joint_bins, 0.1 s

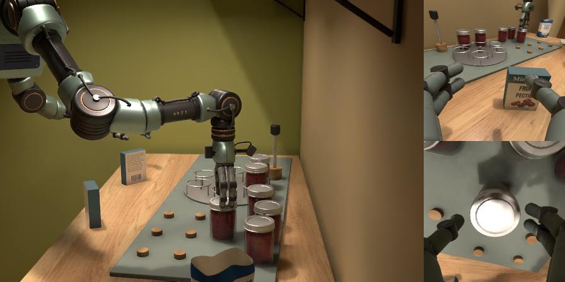R joints 7 46 85 46 -93 107, 441 -514 126, -1 0 -100, -35 -93 0, 78, tips 0 -49 145, 12 47 146, -12 47 146. L joints 15 19 56 -78 87 163, 511 177 144, 19 -97 -12, -98 -20 0, 79, tips 0 49 146, 12 -47 146, -12 -47 147. Torso joints 932. Base. Camera -283 -1656 587, 50 83 -23, 85 -52 -1

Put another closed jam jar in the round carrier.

128 127 127 127 129 127 159 128 128 128 128 128 128 128 128 128 128 128 128 128 128 128 160 128 128 128 128 128 128 128 128 128 128 128 128 128
